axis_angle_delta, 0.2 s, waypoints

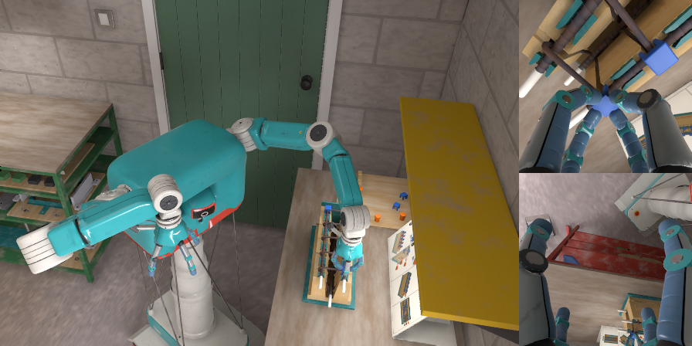R 323 -267 369, 0 1 -100, 0 100 1, 126, tips 0 -73 123, 72 0 123, 0 72 123, -72 0 123. L 577 175 155, 0 0 -100, -55 83 0, 16, tips 0 14 123, 15 0 123, 0 -15 123, -15 0 122. Base. Camera 1027 -716 1287, -53 58 -62, 73 69 1

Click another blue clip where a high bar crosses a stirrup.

right position: 0.0 0.0 0.0; ring: 0.0 0.0 0.0
left position: 0.0 0.0 0.3; gripper: 0.2; thumb: 0.0 -1.3 -0.7; index: -1.9 0.0 -1.0; middle: 0.0 1.9 -1.0; ring: 1.7 0.0 -1.0
base: 0.0 0.0 0.0
